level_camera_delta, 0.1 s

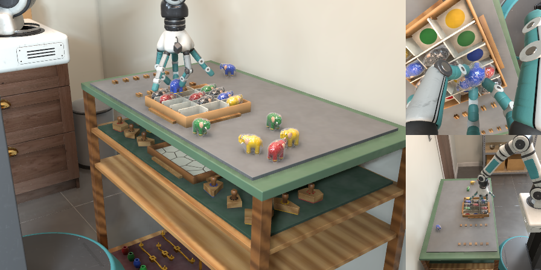R -78 414 1427, 0 100 1, -68 -1 74, 30, tips 0 -23 147, 104 -33 137, 14 18 147, -13 18 148, -106 -35 136. Base. Camera 522, 0 38 92, 100 0 0

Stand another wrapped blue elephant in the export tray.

R498500481499501500485t500504498i500500500m499497499r502497498l499500499 B500500500
